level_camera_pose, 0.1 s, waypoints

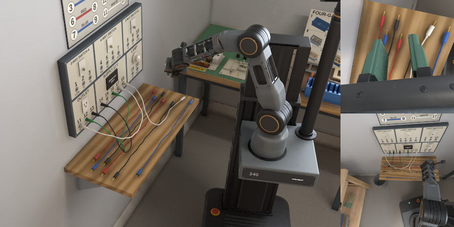R 42 1027 1622, -13 75 65, 98 17 -1, 32. Base. Camera 1213, 2 62 79, 100 -3 0
R510757656487575565598517499032 B500500500

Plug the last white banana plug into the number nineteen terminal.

R517760660506573568597512479032
